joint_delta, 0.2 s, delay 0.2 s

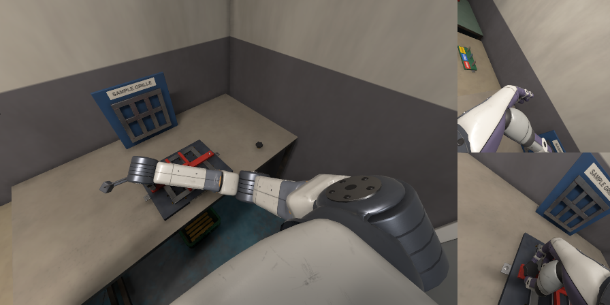R joints 39 11 -52 93 6 -88 56, 582 -18 67, 0 1 -100, 100 -9 0, 15, tips 14 26 124, 15 68 125, 6 45 63, -10 43 56, -22 42 50. L joints 44 26 -22 135 2 -97 130, 573 182 462, 85 -51 -10, -48 -85 20, 96, tips 15 12 123, 21 -106 124, 4 -106 125, -13 -107 122, -28 -104 102. Torso joints 784. Base. Head -37 48. Camera 114 -47 644, 54 -40 -74, -60 -80 0

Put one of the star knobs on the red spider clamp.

R501500500501500498499503t500497500i500503500m500500500r500500500l501499501 L500500500501500500500500 B500500500 E501500
